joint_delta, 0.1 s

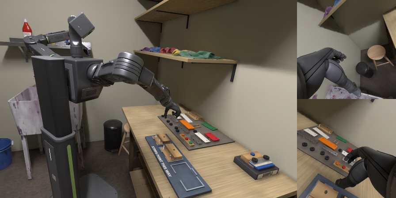R joints 57 122 -85 130 47 -30 79, 321 -485 178, 17 15 -97, 82 -57 5, 55, tips 13 5 105, 20 73 105, 5 74 106, -9 33 55, -18 33 50. L joints 38 119 -16 109 115 -68 10, 371 453 446, 1 -1 -100, -100 0 -1, 81, tips 13 10 103, 18 -89 104, 3 -90 105, -11 -90 102, -24 -88 86. Torso joints 744. Base. Camera -465 -874 559, 77 55 -31, 60 -80 6

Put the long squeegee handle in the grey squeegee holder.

R500503500503499500500499t500500500i500500500m500500500r500500500l500500500 L506501495501501499498500 B539471499
